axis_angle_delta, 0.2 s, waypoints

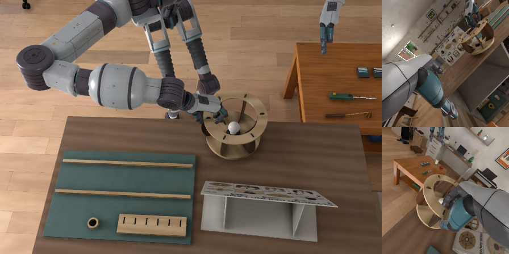R 604 -133 196, 2 4 -100, 29 96 4, 36, tips 21 30 153, 34 86 154, 9 87 154. L 501 435 235, 37 -7 -93, -70 63 -32, 83, tips 21 14 152, 22 -125 154, 8 -54 93. Base. Camera 1276 -447 1394, -48 17 -86, 40 91 -4

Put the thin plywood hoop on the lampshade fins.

right position: 0.0 0.0 0.0; gripper: 5.0; thumb: 0.0 -0.9 0.0; index: 0.0 0.7 0.0; middle: 0.0 0.8 0.0
left position: 0.0 0.0 0.0; gripper: 8.3; thumb: 0.1 0.0 0.1; index: 0.0 -0.4 -0.1; middle: 0.0 0.0 0.0
base: 0.0 0.0 0.0
